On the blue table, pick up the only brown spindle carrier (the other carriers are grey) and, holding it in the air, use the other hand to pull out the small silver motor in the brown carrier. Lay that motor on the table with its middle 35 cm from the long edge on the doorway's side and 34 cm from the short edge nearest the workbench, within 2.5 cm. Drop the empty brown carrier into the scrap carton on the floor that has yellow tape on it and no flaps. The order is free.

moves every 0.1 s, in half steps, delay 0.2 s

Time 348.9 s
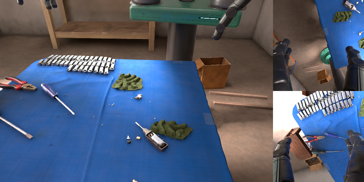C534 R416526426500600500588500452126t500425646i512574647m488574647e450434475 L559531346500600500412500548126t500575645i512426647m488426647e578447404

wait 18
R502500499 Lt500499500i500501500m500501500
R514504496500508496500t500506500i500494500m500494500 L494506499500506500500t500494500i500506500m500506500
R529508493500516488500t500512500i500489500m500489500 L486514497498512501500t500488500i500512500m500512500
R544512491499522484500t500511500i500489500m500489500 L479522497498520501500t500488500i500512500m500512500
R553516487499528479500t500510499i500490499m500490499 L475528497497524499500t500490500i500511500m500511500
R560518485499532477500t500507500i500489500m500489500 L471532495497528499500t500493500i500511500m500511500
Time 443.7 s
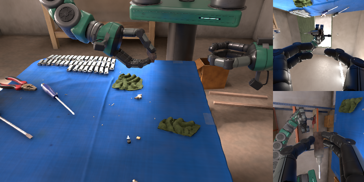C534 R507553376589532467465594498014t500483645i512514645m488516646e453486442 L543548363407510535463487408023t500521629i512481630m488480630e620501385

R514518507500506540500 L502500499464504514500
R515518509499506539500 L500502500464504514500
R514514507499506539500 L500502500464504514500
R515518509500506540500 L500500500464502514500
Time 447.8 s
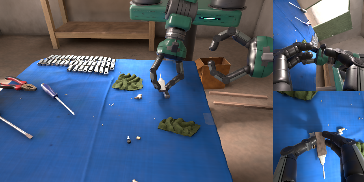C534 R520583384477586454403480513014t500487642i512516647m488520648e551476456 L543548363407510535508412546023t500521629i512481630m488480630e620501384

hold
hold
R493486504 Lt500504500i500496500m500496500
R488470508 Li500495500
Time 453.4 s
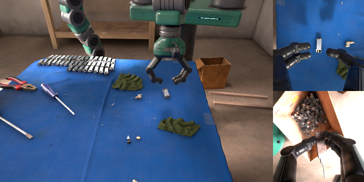C534 R441681500494600494403492475013t500488642i512516647m488521648e427553489 L523581383500599484400500496032t500525629i512476630m488476630e543470438

Rt500499500i500501500m500501500 L500534496502496499500e492514477
Ri500501500m500501500 L499538498500496500500
Rt500498500i500502500m500501500 L500530496
Rt500498500i500503500m500501500 L500522496498498501500
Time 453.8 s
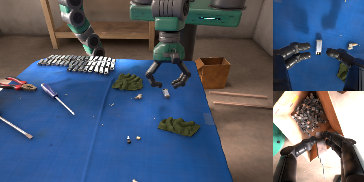C534 R441681500494600494403492475017t500487642i512517647m488523648e427553489 L523586383501599485400500494032t500525629i512476630m488476630e542473434

R500500500t500493501i500507500m500504499 L499518498
Rt500485502i500512499m500509498 L500516500
Rt500483503i500513500m500510499 L501516502
Rm500507499
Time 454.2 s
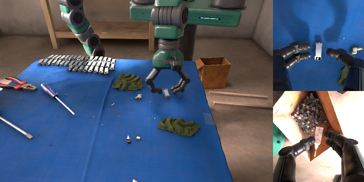C534 R441681500494600494403492475028t500480643i512523647m488527647e427553489 L523590382501599484400500493032t500525629i512476630m488476630e542476433

Rt500493501m500503500
Ri500502500
Rt500498500
Lt500496500i500503500m500503500
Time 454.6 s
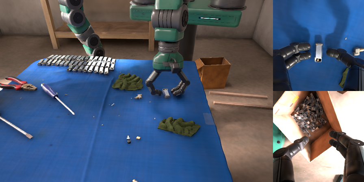C534 R441681500494600494403492475049t500467645i512533647m488533647e427553489 L523591382501599484400500493032t500525629i512476630m488476630e542477432

Lt500494500i500505500m500505500
hold
Li500505500m500505500
Lt500498500i500505500m500505500
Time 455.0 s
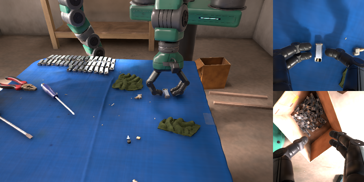C534 R441681500494600494403492475050t500466645i512533647m488533647e427553489 L523591382501599484400500493023t500520629i512480630m488480630e542477432

Lt500498500i500505500m500505500
Lt500497500i500505500m500505500
Lt500497500i500505500m500505500
Lt500496500i500505500m500505500
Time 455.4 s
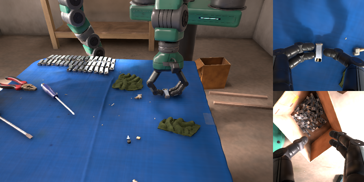C534 R441681500494600494403492475050t500466645i512533647m488533647e427553489 L523591382501599484400500493016t500518630i512485630m488485630e542477432

Lt500496500i500505500m500501500
Lt500500499i500500499
Lt500498498i500502498m500502498
Lt500496497i500503498m500504498
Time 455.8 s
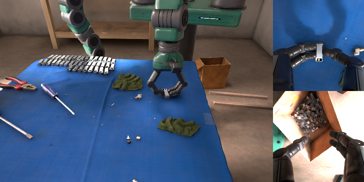C534 R441681500494600494403492475050t500466645i512533647m488533647e427553489 L523591382501599484400500493011t500516630i512488631m488487631e542477432

Li500504498m500505498
Lt500495497i500505498m500505498
hold
hold
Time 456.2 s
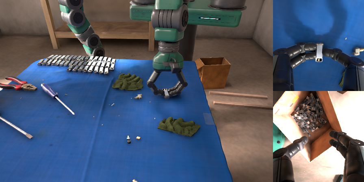C534 R441681500494600494403492475050t500466645i512533647m488533647e427553489 L523591382501599484400500493011t500516629i512488630m488488630e542477432

R497488499 L500492500
R497476499 L500484500
R494462499 L500470500
R493456500 L494458499500502500500
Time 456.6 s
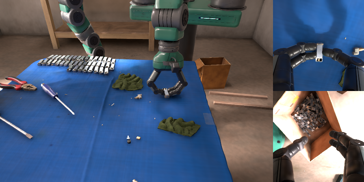C534 R441680500494600494403492475050t500466645i512533647m488534647e427552489 L523590382501599484400499493011t500516630i512488630m488488630e542476433

R491446501e500446493 L475444495499510498500
R493442500 L449442490499518498500
R490438499 L418462484500530500500
R487438499 L403490482503536501500
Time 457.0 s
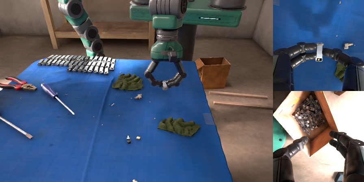C534 R439668500493600493403492475050t500466645i512533647m488534647e426540488 L518579381500599484400500499011t500516630i512488630m488488630e541470435

R491438501 L390502481501540502500
R489436498 L389502479499540503500e476544451
R489436498 L388502482500542504500e458540458
R487436499 L387504480500542504500e446540464
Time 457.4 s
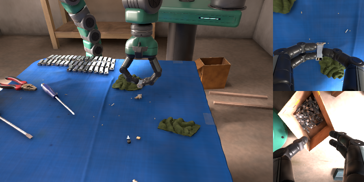C534 R437655500493600494403492475050t500466645i512533647m488534647e426526489 L496578378497599485403501526011t500516629i512488630m488488630e538477426

R488436500 L390504481499540503500e438548471
R491438501 L393508481499540503500e434560479
R490442499 L408516483499534503500e437566488
R490448499 L422526486499528503500e443574496
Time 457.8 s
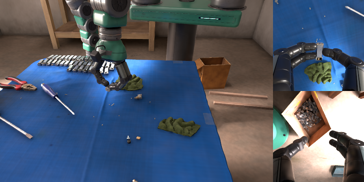C534 R435641500493600493404492475050t500466645i512533647m488534647e426511491 L474578373492599488415500552011t500516629i512488630m488488630e526488419

R489450498 L445540493498520501500e456572502
R490448499 L473552496
R493452500 L491548497497504502500
R493456500 L496534500
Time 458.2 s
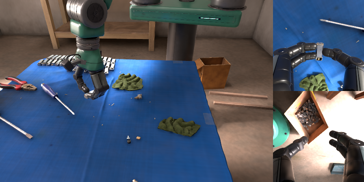C534 R433630499493600493404492475050t500466645i512533647m488534647e426499493 L462585371490599489423499564011t500516629i512488630m488488630e517504418

R496464500 L498520501
R496472500 L500514500
R497480499 L500510500
hold
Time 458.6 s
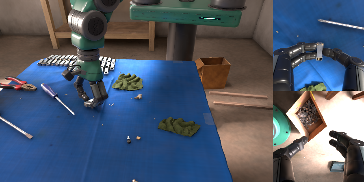C534 R432623500493600494403492475050t500466645i512533647m488534647e427492495 L462590371489599489424499565011t500516629i512488630m488488630e517506418

L501504502
hold
hold
Lt500497499i500502499m500502500
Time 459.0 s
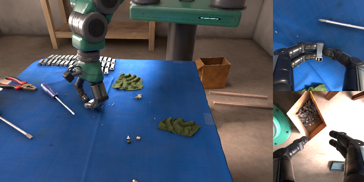C534 R432621500494600494403492475050t500466645i512533647m488534647e427489496 L462591371489599488424499565011t500516629i512488631m488488630e517506418

L500506500t500499500i500501500m500501500
Lt500501500i500499500m500499500
Lt500502500i500498500m500498500
Lt500503500i500497500m500497500
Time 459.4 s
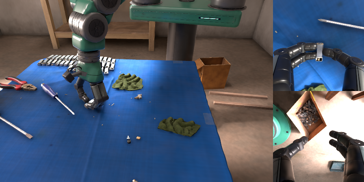C534 R432621499494600494403492475050t500466645i512533647m488534647e427489496 L462591371489599488424499565011t500517630i512488631m488488630e517507418

L498500501t500504500i500496500m500496500
L498492501t500508500i500490500m500490500
L500480500t500505500
L500464500
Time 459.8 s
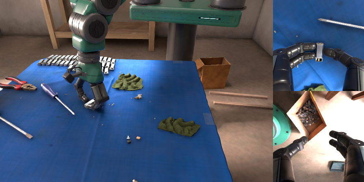C534 R432621500494600494403492475050t500466645i512533647m488534647e427489496 L462591371489599488424499565021t500521630i512484631m488483630e517506418

L503450501
L517438504
L532430505
L547428506e537406505
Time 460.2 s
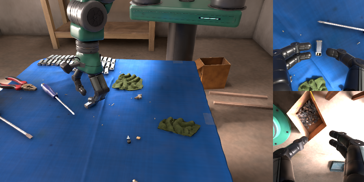C534 R432621499494600494403492475050t500466645i512533647m488534647e427489496 L463582372489599488424499565030t500525629i512477631m488477630e518497419

L565446508
L579458511
L584454512
L592450514
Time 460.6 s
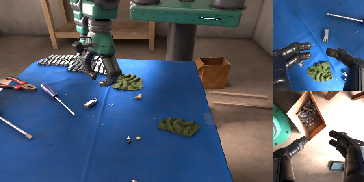C534 R432621500494600494403492475050t500466645i512533647m488534647e427489497 L475570374489599488424499565030t500525630i512477631m488477630e526476422

L595452515
L588456515
L572462513
L552470507
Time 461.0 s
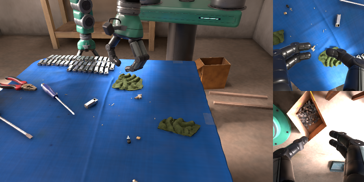C534 R432621499494600494403492475050t500466645i512533647m488534647e427489497 L494560377488599488424499565030t500525630i512477631m488477630e537458427

L530484502
L512494500
hold
hold
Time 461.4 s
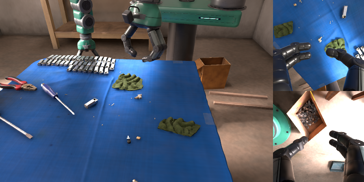C534 R432621500494600494403492475050t500466645i512533647m488534647e427489496 L502556378489599488424499565030t500525630i512477631m488477630e542453428

hold
hold
hold
hold
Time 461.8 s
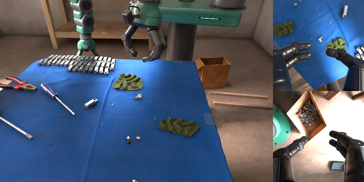C534 R432621500494600494403492475050t500466645i512533647m488534647e427489496 L502556378489599488424499565030t500525630i512477631m488477630e542453428

hold
hold
hold
hold
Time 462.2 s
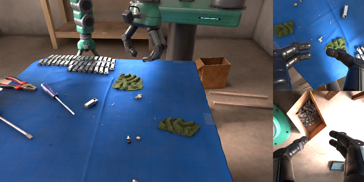C534 R432621500494600494403492475050t500466645i512533647m488534647e427489496 L502556378489599488424499565030t500525630i512477631m488477630e542453428

done
